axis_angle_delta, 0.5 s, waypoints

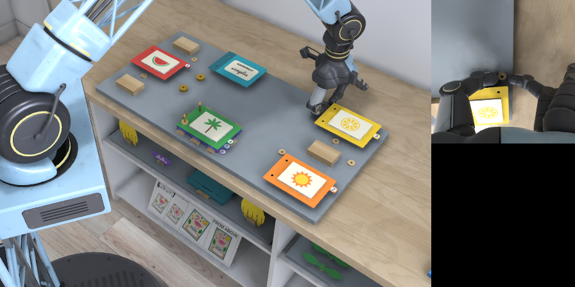R 788 158 22, 4 2 -100, 89 45 4, 19, tips 0 -22 158, 30 125 156, 0 20 160, -30 123 158. Camera 183 -741 973, 21 66 -72, 95 -31 0

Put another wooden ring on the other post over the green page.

position: 0.0 0.0 -0.5; gripper: 0.6; thumb: 0.0 0.4 0.0; index: 0.0 0.0 0.1; middle: 0.0 -0.8 0.0; ring: 0.0 0.2 -0.2
